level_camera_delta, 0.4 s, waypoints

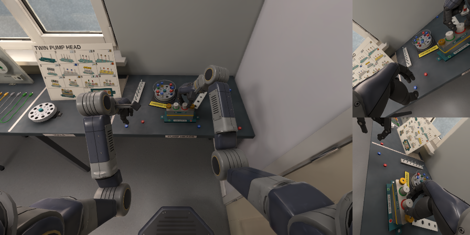R 44 525 493, 0 100 0, -78 0 63, 19, tips 15 29 125, 24 64 127, 7 63 126, -10 40 66, -22 39 60. L -210 503 390, 0 100 -1, -1 -1 -100, 29, tips 15 -25 124, 24 -69 125, 6 -69 126, -10 -40 66, -22 -39 60. Base. Head 0 52. Camera 636, 0 79 61, 100 0 0

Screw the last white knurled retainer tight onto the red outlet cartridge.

R500501499500590500484t502515495i499492497m499495497r500500497l501500497 L500500499t500500500i500501500m500501500r500500500l500500500 B500500500
